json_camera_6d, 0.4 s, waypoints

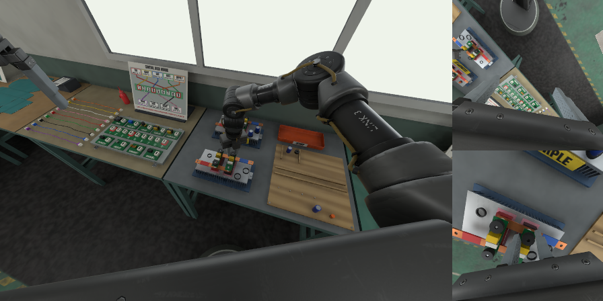R 31 9 736, 0 61 79, 94 -26 20, 30. L -366 -75 274, 0 61 79, -94 28 -22, 110. Base. Camera 1533, 0 -61 -79
{"right": {"position": [0.031, 0.009, 0.736], "rotation": [-0.332, -0.745, 0.579, 0.943, -0.262, 0.203], "gripper": 0.030}, "left": {"position": [-0.366, -0.075, 0.274], "rotation": [0.351, 0.741, -0.573, -0.936, 0.275, -0.218], "gripper": 0.110}, "base": [0.000, 0.000, 0.000]}

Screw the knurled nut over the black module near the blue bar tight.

{"right": {"position": [0.034, 0.009, 0.738], "rotation": [0.288, -0.756, 0.588, 0.958, 0.226, -0.179], "gripper": 0.017}, "left": {"position": [-0.365, -0.075, 0.274], "rotation": [0.352, 0.740, -0.573, -0.936, 0.275, -0.218], "gripper": 0.110}, "base": [0.000, 0.000, 0.000]}
